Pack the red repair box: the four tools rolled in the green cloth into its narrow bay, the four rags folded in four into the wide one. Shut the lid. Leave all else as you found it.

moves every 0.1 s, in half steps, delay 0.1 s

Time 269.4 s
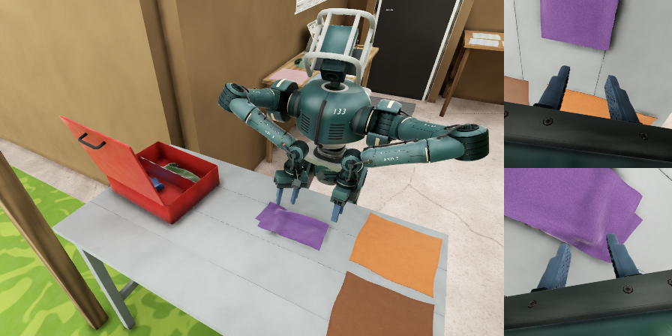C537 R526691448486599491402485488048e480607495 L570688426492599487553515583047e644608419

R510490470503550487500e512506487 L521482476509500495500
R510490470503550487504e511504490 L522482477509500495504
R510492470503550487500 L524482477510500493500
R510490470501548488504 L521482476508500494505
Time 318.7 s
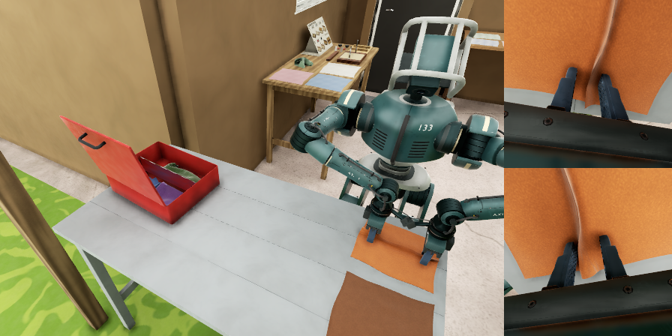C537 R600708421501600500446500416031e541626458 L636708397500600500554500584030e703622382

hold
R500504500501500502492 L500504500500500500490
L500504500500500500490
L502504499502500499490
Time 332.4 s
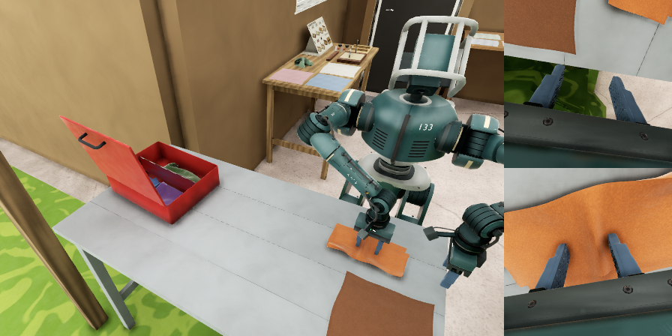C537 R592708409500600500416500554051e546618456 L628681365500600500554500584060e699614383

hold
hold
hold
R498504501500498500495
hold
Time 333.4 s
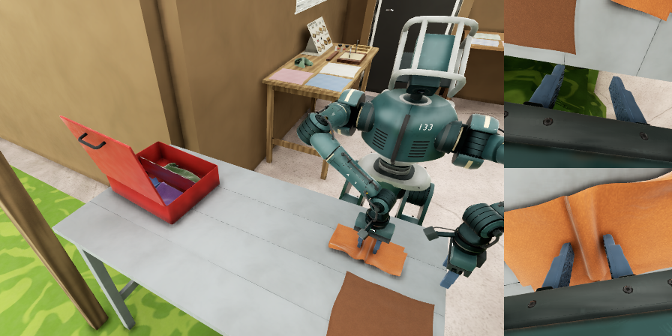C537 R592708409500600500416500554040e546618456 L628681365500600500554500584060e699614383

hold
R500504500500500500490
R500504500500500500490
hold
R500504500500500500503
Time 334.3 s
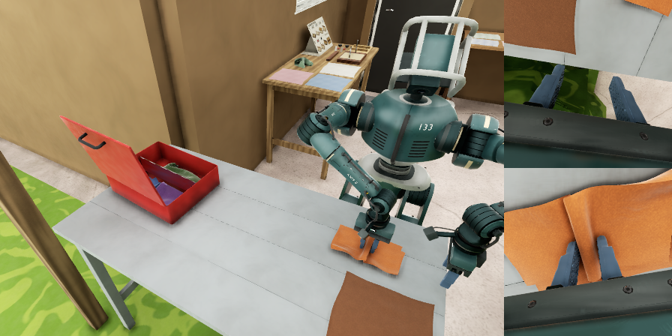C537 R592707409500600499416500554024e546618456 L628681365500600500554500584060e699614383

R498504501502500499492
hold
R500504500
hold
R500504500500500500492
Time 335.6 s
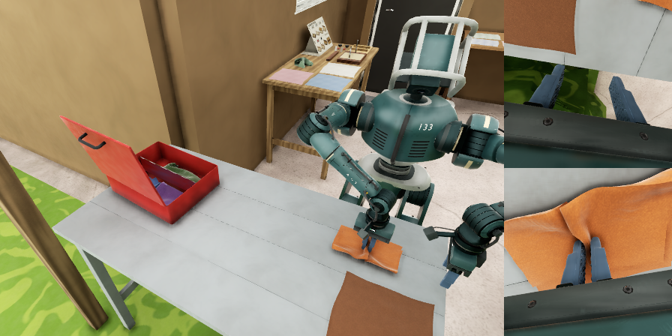C537 R592707409500600500416500554009e546618456 L628681365500600500554500584060e699614383

hold
R500482500
R500458500500502500500
R500444500
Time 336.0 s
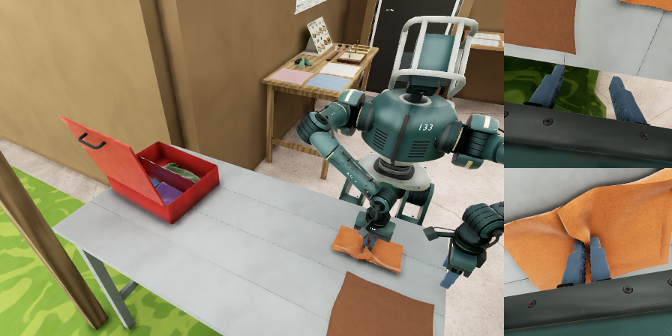C537 R592703408500600500416500554008e545615457 L628681365500600500554500584060e699614383

R500440500500502500500
R496442500e497468514
R491442499500502500500e498466516
R485440500500504500500e493468520
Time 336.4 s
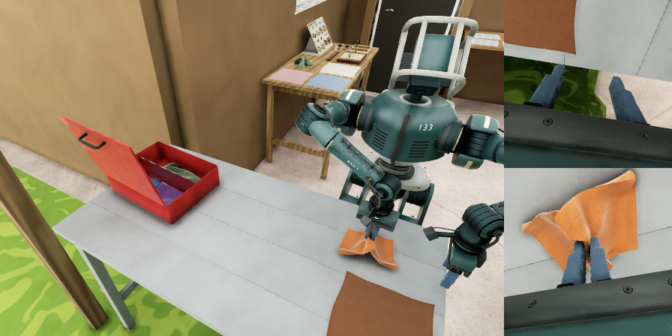C537 R591691408500600500417500555008e544609460 L628681365500600500554500584060e699614383

R474436500e486474523
R458434498e478474531
R445434497e477476534
R438434496e476478536
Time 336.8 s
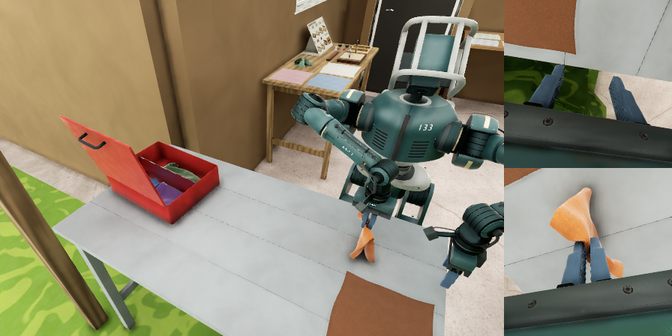C537 R583677408500600500418500557008e540603467 L628681365500600500554500584060e699614383

R436434497e478480535
R434434498
R432438498
R429446497
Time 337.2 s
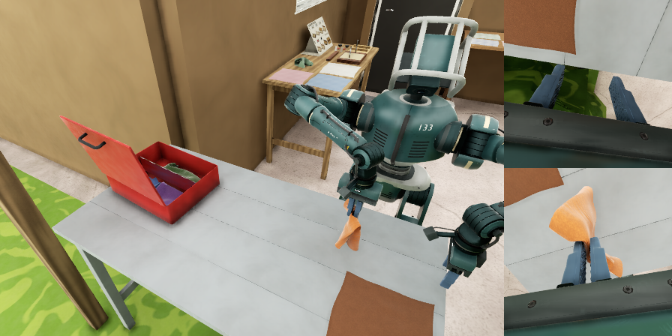C537 R568662408500600500418500557008e535599474 L628681365500600500554500584060e699614383

R426452499
R424462500
R422472501e487498521
R420482501e488500518
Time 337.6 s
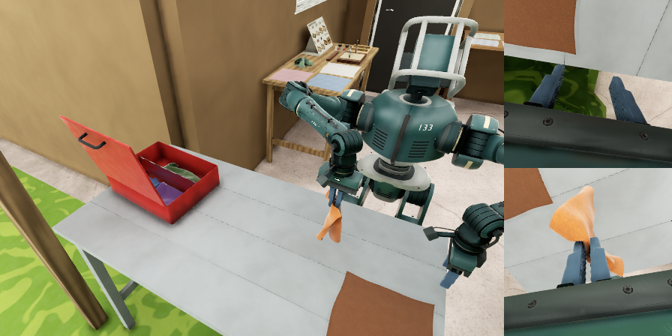C537 R552654408500600500418500557008e532599480 L628681365500600500554500584060e699614383

R422486501500500500500e487506514
R420490501e486510513
R421492503e489508509
R419490504
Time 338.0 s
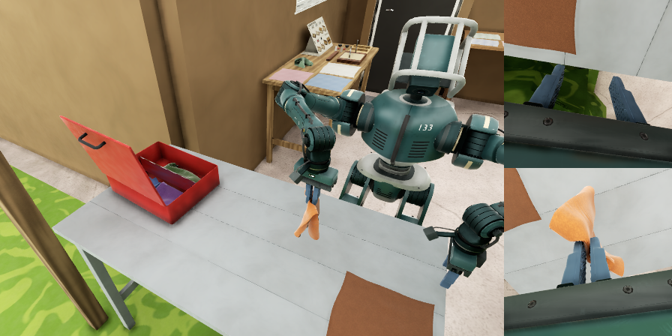C537 R535652408500600500418500557008e529600483 L628681365500600500554500584060e699614383

R420488501
R420488501
R426490501
R455494502
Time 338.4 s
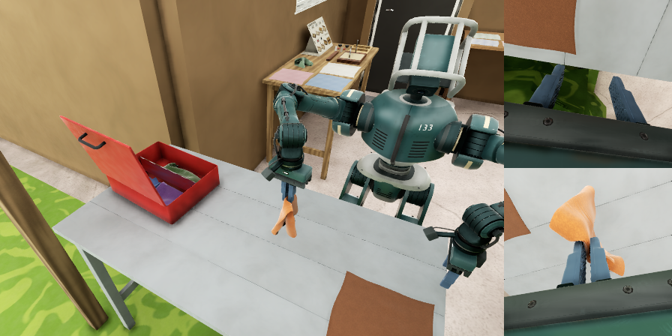C537 R518649409500600500418500557008e528603482 L628681365500600500554500584060e699614383

R485498500
hold
hold
hold
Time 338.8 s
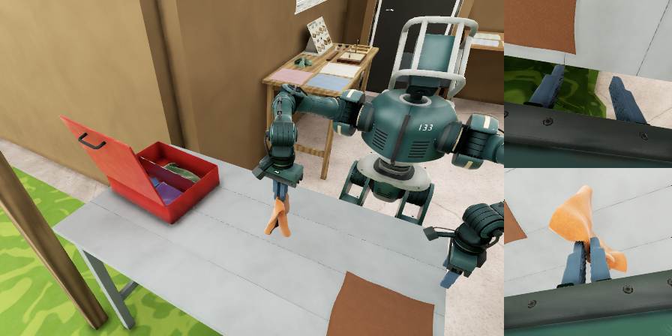C537 R516649409500600500418500557008e528603482 L628681365500600500554500584060e699614383

hold
hold
hold
hold
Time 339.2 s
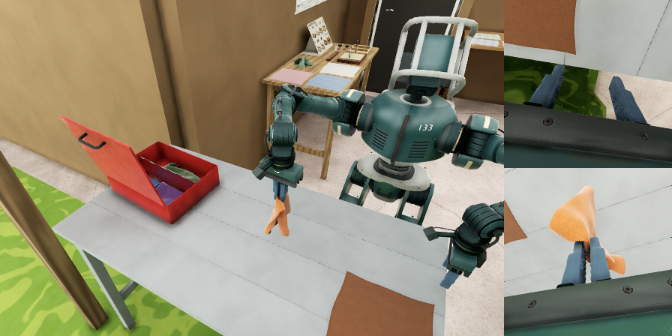C537 R516649409500600500418500557008e528603482 L628681365500600500554500584060e699614383

hold
hold
hold
hold
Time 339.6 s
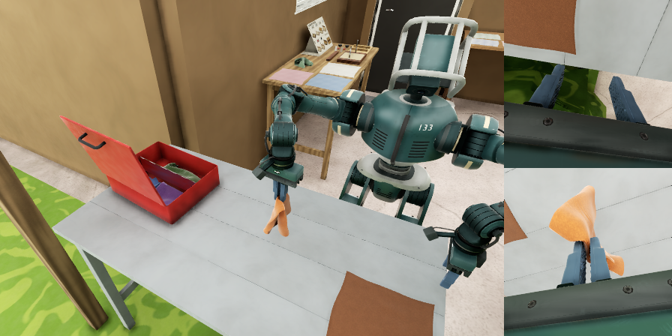C537 R516649409500600500418500557008e528603482 L628681365500600500554500584060e699614383

hold
hold
hold
hold
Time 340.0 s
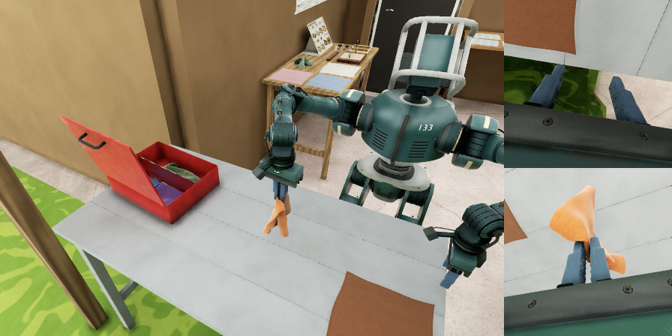C537 R516649409500600500418500557008e528603482 L628681365500600500554500584060e699614383

hold
hold
hold
hold
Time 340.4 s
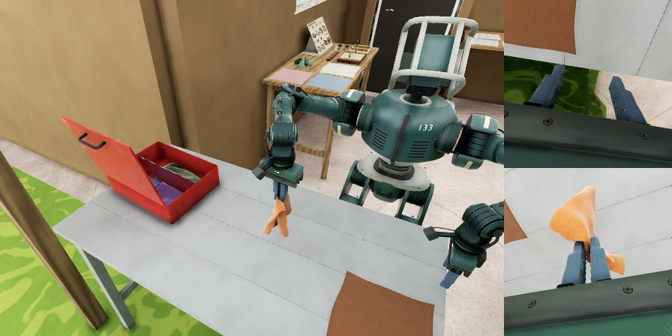C537 R516649409500600500418500557008e528603482 L628681365500600500554500584060e699614383

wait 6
B500498500
B500494500
B500491500
B501488500
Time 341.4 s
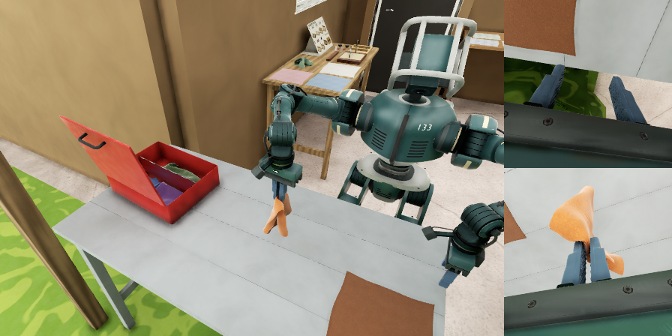C537 R514649410500600500418500557008e526603483 L626681366500600500554500584060e697614384

B501486500
B501483500
B501480500
B501477500
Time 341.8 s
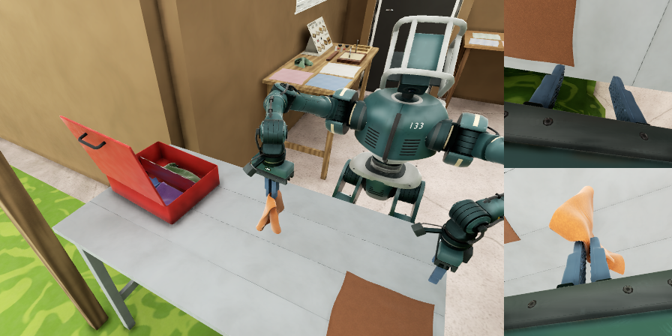C537 R508649413500600500418500557008e520603487 L620681370500600500554500584060e691614387

B501475500
B501473500
B501471500
B502468500
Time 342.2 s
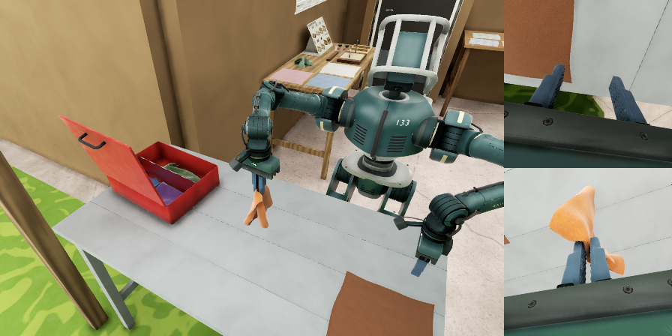C537 R498649419500600500418500557008e510603493 L610681375500600500554500584060e681614393

B502467500
B502465500
B501464500
B502462500
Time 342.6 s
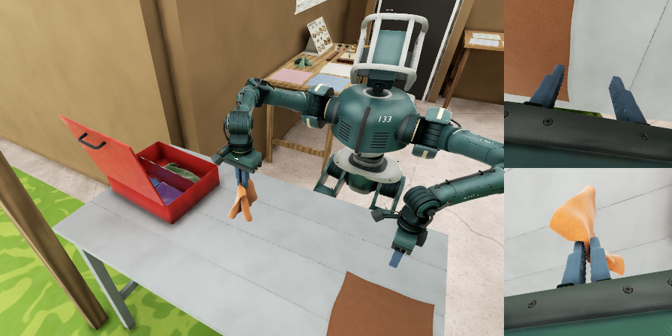C537 R485649427500600500418500557008e497603500 L597681383500600500554500584060e668614401

B502461500
B502461500
B502461500
B502460500
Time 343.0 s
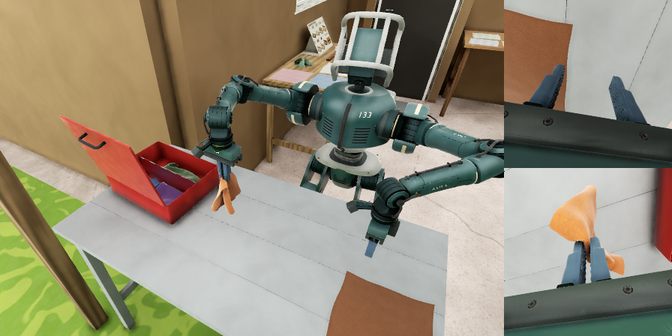C537 R471649435500600500418500557008e482603509 L582681392500600500554500584060e654614409

B502460500
B502460500
B502460500
B501461500
